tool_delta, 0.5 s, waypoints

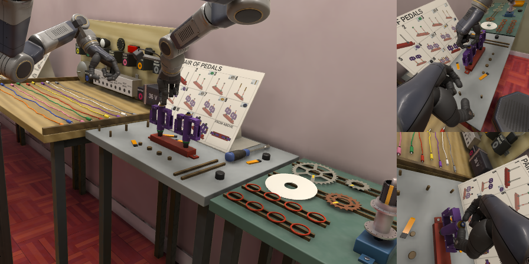R -97 258 1081, 1 100 -1, -18 1 98, 7, tips 17 32 106, 18 63 108, 7 44 74, -10 40 66, -22 39 60. L -317 211 1156, 2 88 -47, -100 0 -6, 14, tips 18 -27 106, 17 -67 108, 6 -44 74, -10 -40 66, -21 -39 60. Base. Camera 390, 3 30 95, 100 -9 0

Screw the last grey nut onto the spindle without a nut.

R500504499500500433501t500499500i499500500m500500500r500500499l500500500 L500500500500500500501i501500500m500500500r500500500l500500500 B500500500
